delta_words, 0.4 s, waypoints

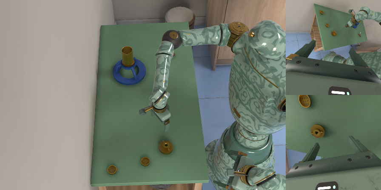R 22 1563 982, 0 100 1, -56 -1 83, 95. L 245 1308 617, -51 67 54, 39 -38 84, 110. Base. Camera 1698, -3 81 59, 100 4 0

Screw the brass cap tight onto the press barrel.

R right 27 down 58 near 72 ccw 29 open 3 L right 0 tipaway 0 B500500500
